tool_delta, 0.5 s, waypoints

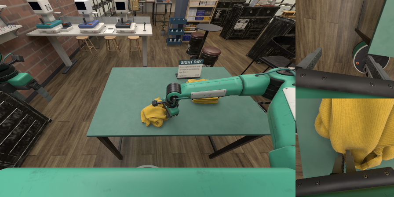R 125 555 341, 0 100 0, -34 0 94, 6. L -509 348 305, 0 100 0, 100 0 0, 110. Base. Head 0 49. Camera 575, 0 75 66, 100 0 0

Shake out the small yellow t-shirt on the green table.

R508513450500500500499 L500500500500500500500 B500500500 E501500
